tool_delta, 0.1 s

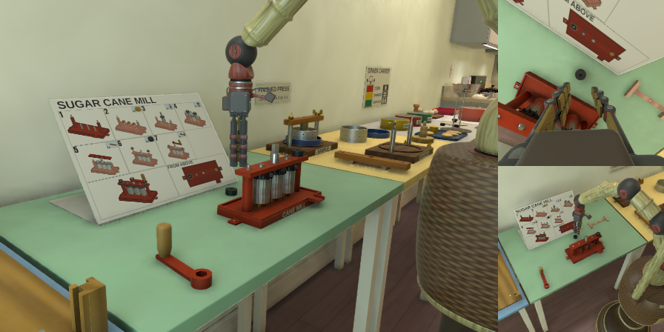R -18 245 1065, 1 100 0, 7 0 100, 46. Base. Camera 355, 1 25 97, 100 -3 0

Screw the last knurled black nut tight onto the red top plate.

R518498530500501465500 B500500500
